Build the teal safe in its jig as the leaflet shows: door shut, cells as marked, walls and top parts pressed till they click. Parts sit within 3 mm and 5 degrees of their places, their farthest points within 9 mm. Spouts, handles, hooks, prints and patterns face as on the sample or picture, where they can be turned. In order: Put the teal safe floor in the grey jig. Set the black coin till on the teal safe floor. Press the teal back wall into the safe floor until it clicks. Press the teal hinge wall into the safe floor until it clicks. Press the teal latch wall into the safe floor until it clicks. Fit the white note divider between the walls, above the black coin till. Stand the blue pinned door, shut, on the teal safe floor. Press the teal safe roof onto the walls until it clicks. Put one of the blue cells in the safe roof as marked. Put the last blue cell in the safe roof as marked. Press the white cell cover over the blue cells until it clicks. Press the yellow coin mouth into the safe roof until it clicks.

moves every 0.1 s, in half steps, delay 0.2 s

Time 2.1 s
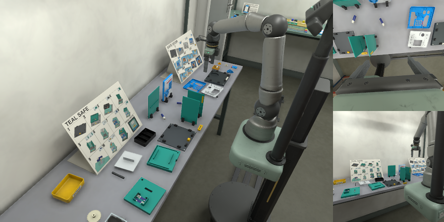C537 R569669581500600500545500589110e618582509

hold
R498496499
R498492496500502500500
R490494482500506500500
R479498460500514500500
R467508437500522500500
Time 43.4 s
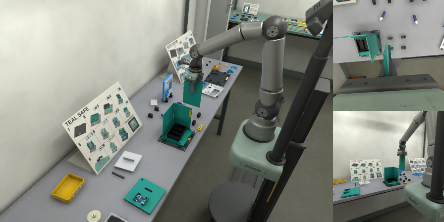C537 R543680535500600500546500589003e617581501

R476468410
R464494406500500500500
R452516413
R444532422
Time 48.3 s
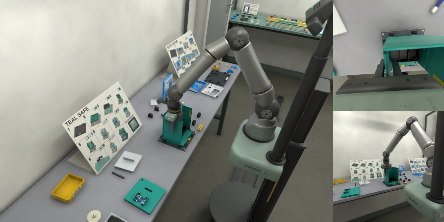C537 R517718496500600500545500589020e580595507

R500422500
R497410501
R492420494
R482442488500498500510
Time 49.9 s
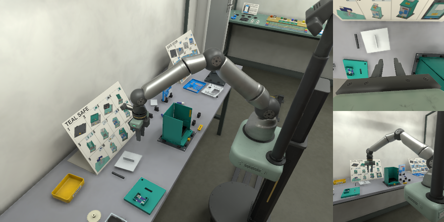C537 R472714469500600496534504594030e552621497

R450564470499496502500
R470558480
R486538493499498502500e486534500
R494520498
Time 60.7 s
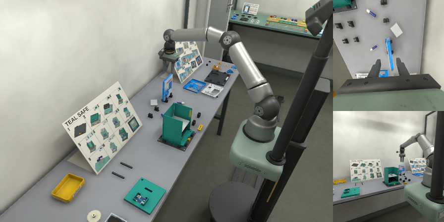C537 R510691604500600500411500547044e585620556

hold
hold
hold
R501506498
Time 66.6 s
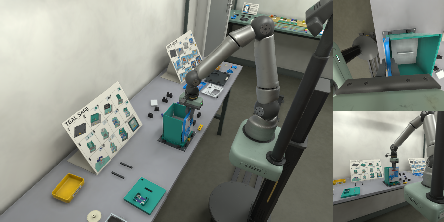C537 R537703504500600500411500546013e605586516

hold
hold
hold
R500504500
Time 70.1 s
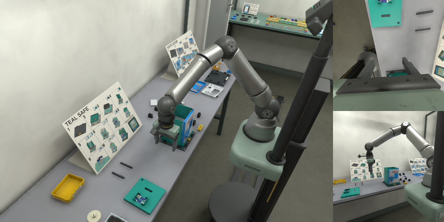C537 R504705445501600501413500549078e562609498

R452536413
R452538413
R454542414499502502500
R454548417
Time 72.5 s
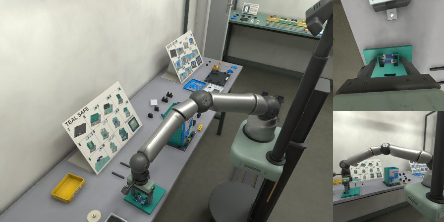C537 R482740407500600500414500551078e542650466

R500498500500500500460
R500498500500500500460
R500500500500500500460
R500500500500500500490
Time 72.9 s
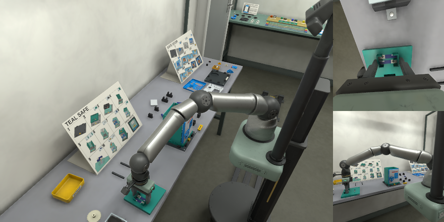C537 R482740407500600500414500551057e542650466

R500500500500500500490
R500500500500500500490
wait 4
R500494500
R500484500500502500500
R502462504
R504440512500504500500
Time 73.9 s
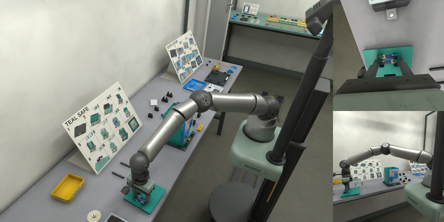C537 R482738407500600500414500552057e543649466

R509422530500512500500
R516418549500520500500
R522420565501526498500
R525428574501530498500
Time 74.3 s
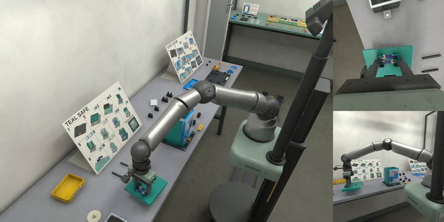C537 R484723413499600500419499559057e546635473

R526436580501532498500
R528440585498534499500
R528446588498536499500e545434563
R529450591501536498500e548440558
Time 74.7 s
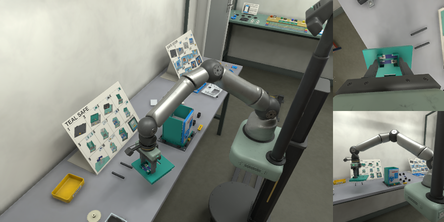C537 R490708430500600500436500577057e555618486

R530454589501536498500
R530456589501536498500
R530458592501536498500
R530462592500536500500
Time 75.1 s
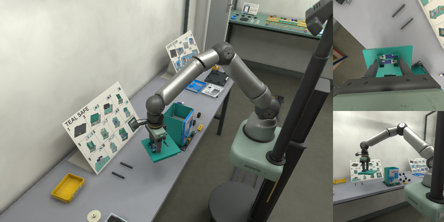C537 R497697450500600500460500592057e567604497

R529464591500536500500
R529464591501536498500
R529468591501536498500
R530470592501538498500
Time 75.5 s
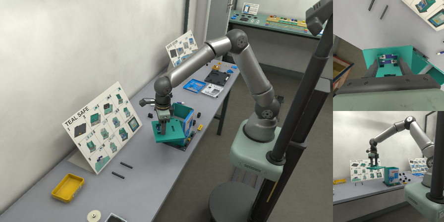C537 R504689471500600500487500599057e581595503

R529472591500536500500
R529476591500536500500
R531482590501536498500
R529490591501536498500
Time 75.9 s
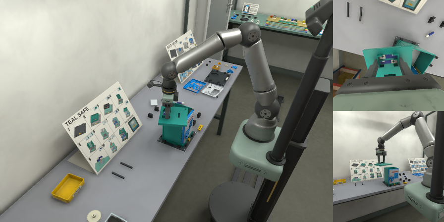C537 R511683491500600500516500599057e593589506

R528506585500534500500
R524522576500530500500
R515538550502522501500
R508548524503510499500e488508518
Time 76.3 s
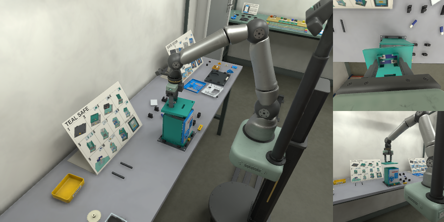C537 R517684510500600499541500591057e599587508

R504538508501504498500
R501520503
R500508500
hold
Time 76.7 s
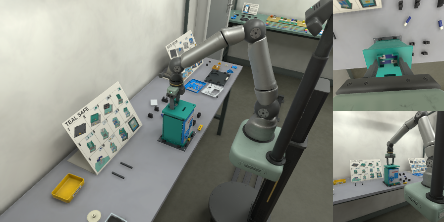C537 R518692513501600500546500589057e597588511

R500500500
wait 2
R500506500
R500512500
R500514500
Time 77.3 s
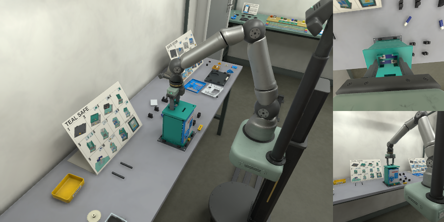C537 R518692513500600500546500589057e596588511

R501514498
hold
R500502500
hold
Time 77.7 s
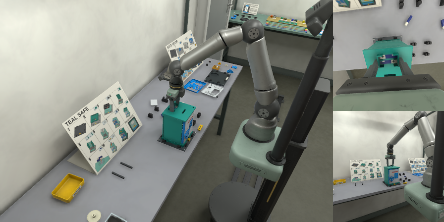C537 R518695513501600500546500589057e595589512

hold
hold
R500504500
R499510502
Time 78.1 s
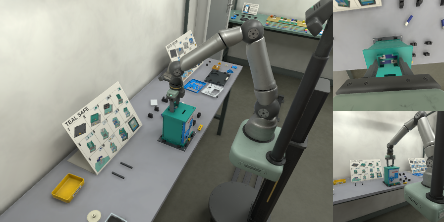C537 R518695513500600500546500589057e595589512

R500516500
R500522500
R500528500
R500532500
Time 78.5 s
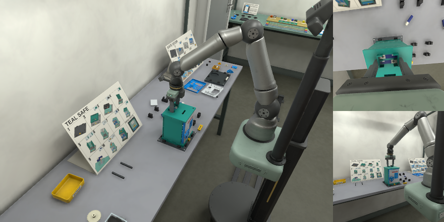C537 R518696513500600500546500589057e594589512

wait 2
R500520500
R500510500
R500504500
R500502500500500500513
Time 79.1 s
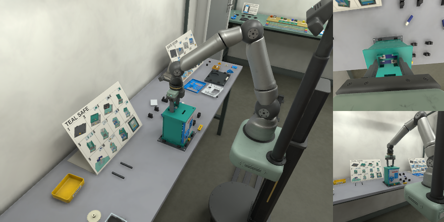C537 R518696513500600500546500589057e595589512

hold
R500500500
hold
hold
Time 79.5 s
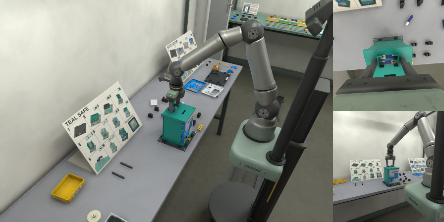C537 R518696513500600500546500589070e595589512

R500494500
R500486500
R501468503500498500500
R501454510
R506456535500494500500
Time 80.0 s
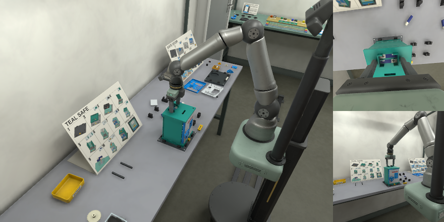C537 R518694513500600500546500589070e597588511

R510470562500490500462
R513492583500488500500
R515512594500484500500
R515526596500484500500
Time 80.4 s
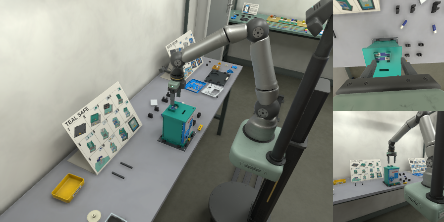C537 R520685523500600500540500591055e600587512

R515534596500484500500
R515538596500484500500
R515542594500484500500
R514546591502484501500
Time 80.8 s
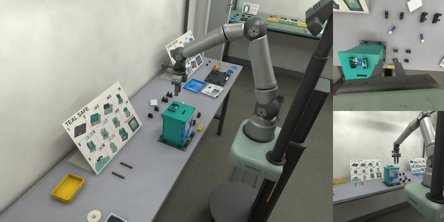C537 R524691545500600499529500596032e599590522

R514546591502486501500e490528558
R515550589501486498500
R514554588500486500500
R513558583502486501500
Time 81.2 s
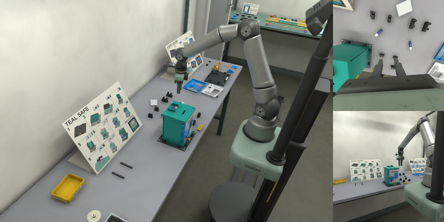C537 R527701565500600500517500599032e597596534

R513564578502486501500
R510572569500488500500
R509576559500490500500
R507572540502494501500
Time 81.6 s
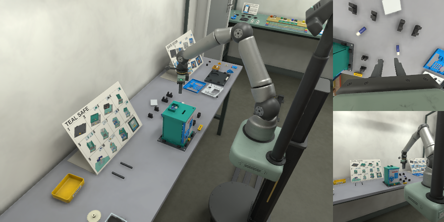C537 R530715583500600500506500600032e594606547

R503560521
R500540507
R501520503
hold
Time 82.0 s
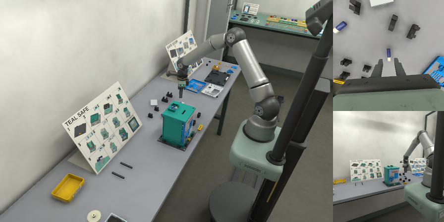C537 R532730591500600500502500600032e590614554

hold
R498500499500498500500
hold
hold
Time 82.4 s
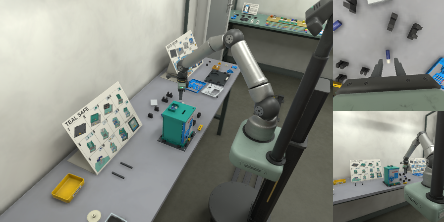C537 R532731591500600500502500600032e590614554

R501504498
R503510499
R503524499
R501536498500502500500
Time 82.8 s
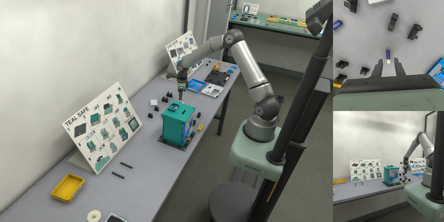C537 R532732591500600500502500600032e590614555

R501542498
R503540499
R502528501
R500514500
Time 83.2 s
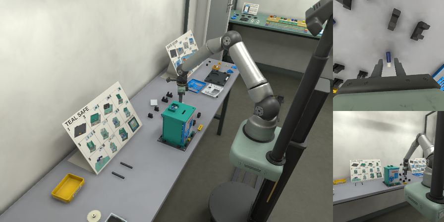C537 R532740591500600500502500600032e587619557

hold
hold
R498500499500500500468
hold
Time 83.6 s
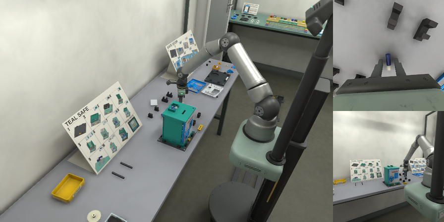C537 R532743591500600500502500600032e587620557

R500500500
hold
hold
hold
R500496500
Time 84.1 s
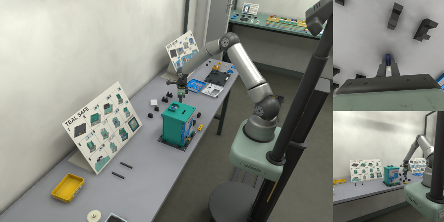C537 R532743591500600500502500600012e587620557

R500486500
R499466497500498500500
R499446490500496500500
R497428476500490500500
R494416462500484500500e528452468
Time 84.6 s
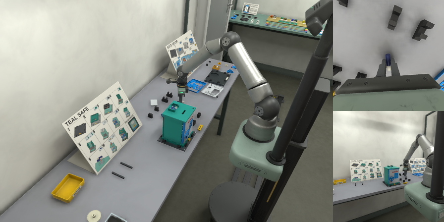C537 R532738590500600500501500600012e589615555

R492416447498478499500
R490422438498474499500
R487430429500472500500
R487434425500470500500
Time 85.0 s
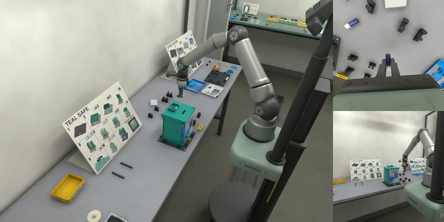C537 R530720580500600500487500599012e595604546

R488438420498468499500
R486442419498466499500
R486444416500466500500
R487448415500466500500
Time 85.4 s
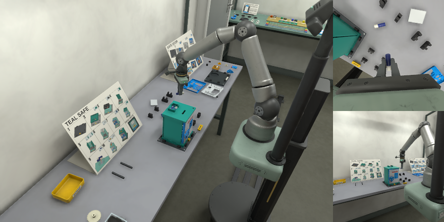C537 R527705563500600500464500593012e599596535

R489450416500464500500
R486452416498464499500
R486454416498466499500
R486460416500466500500
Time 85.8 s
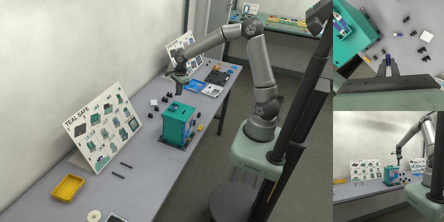C537 R524693545500600500440500580012e602590526

R487464415500464500500
R486470416500466500500
R487484422498468499500e497498491
R489500433498472499500
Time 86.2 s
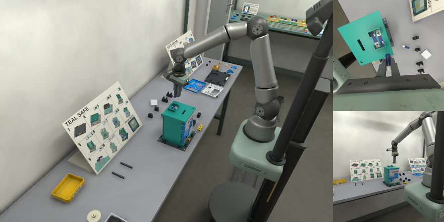C537 R521684526500600501421500561012e603588518

R493522457500482500500
R497536479499492502500
R499530494
R498518499500500500500
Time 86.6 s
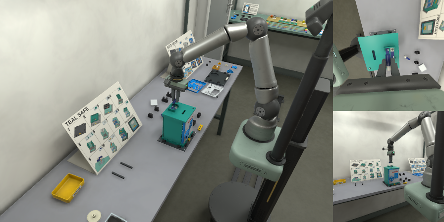C537 R519686513500600501411500546012e600589519

hold
hold
hold
hold
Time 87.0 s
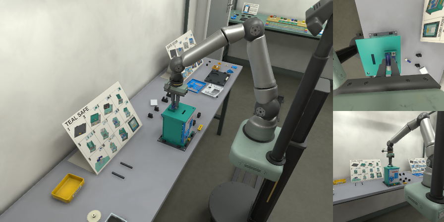C537 R519690513500600500411500546012e599589520

R502504501
R502510501497500501500
R500512500
R500510500
R501506498
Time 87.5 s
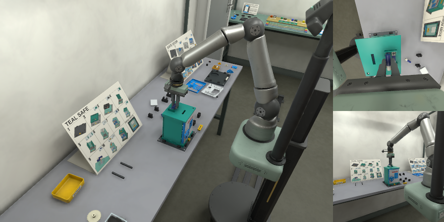C537 R519691513500600499411500546012e598590520

hold
hold
R500502500
R500498500
R500494500
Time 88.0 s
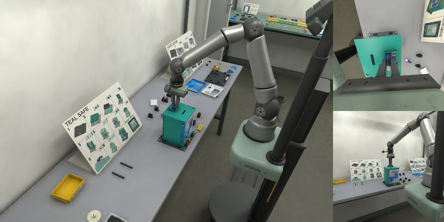C537 R519692513500600500411500546012e598590520

R500492500
hold
R498498499
hold
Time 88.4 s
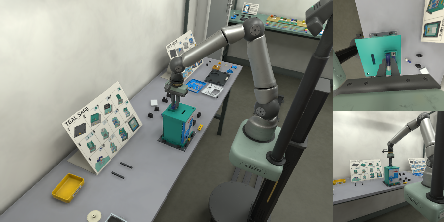C537 R519691513500600499411500546012e599590520

hold
R501502498
R501506498
R498508499
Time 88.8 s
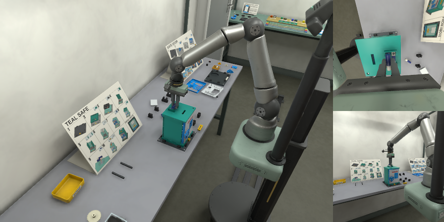C537 R519691513500600499411500546012e599590520

R499510502
R500506500
hold
R500500500
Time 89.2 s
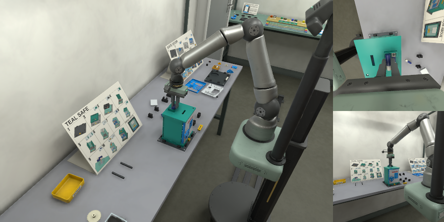C537 R519692513500600499411500546012e598590521

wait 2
R500504500
R500510500
R500518500
R500524500
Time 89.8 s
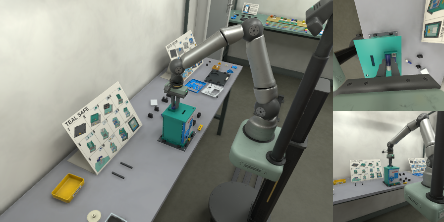C537 R519693513500600499411500546012e597590521

R500526500
R501524498
R500528500
R500532500
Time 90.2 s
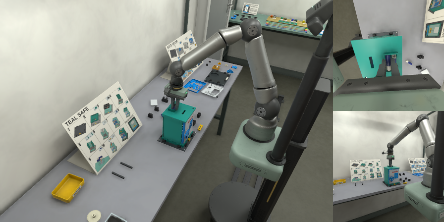C537 R519695513499600499411500546012e596591521

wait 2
R500522500
R501510498
R501506498
R500502500500500500510
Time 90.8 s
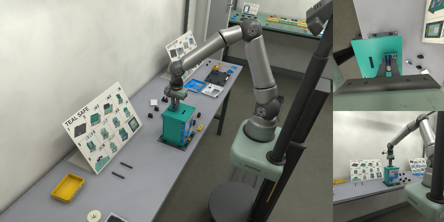C537 R519695513500600499411500546012e596591521

R500500500500500500506
hold
R501500498
hold
R500494500
R500486500
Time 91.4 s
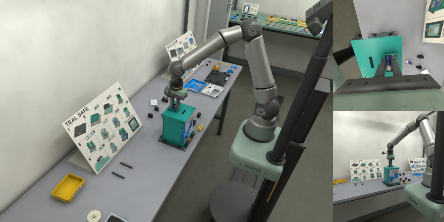C537 R519695513500600499411500546018e596591521

R498468503500496500500
R494456513500490500514
R488462533500480500500
R482478548500470500500
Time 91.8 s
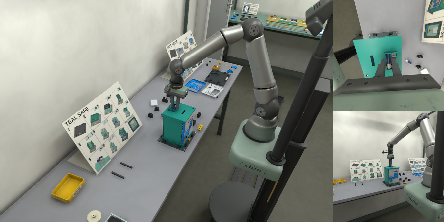C537 R518690513500600499410500544018e599589520

R478494555500466500500
R477506557500464500500
R478514559500462500500
R478518559502462501500e484530549
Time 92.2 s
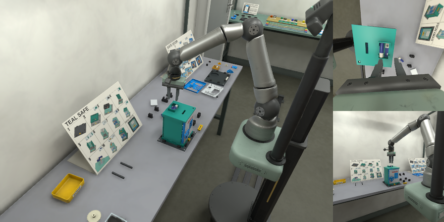C537 R514686524500600499402500522032e597593527

R479524558502464501500
R479532558500464500500
R479546558500464500500
R477562557502464501500
